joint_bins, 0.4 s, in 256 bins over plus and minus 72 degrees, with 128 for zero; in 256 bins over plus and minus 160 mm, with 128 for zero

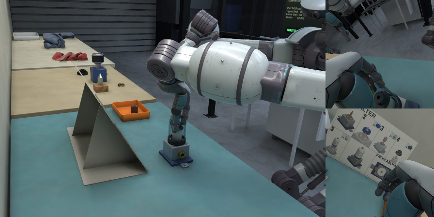R joints 121 42 -68 116 62 -91 59, 734 -78 995, 1 0 -100, 99 17 1, 47, tips 22 25 153, 34 92 155, 9 91 155. L joints 130 45 -90 82 129 -84 -78, 773 187 927, 1 -1 -100, 41 91 -1, 46, tips 21 -25 153, 34 -91 155, 8 -92 155. Torso joints 286. Camera 966 1044 1293, -15 -93 -34, -99 15 4

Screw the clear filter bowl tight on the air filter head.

129 128 128 128 129 127 128 101 128 128 128 128 128 128 128 128 128 134 110 119 113 124 87 60 67 128 128 128 128 128 128 128 128 128 125
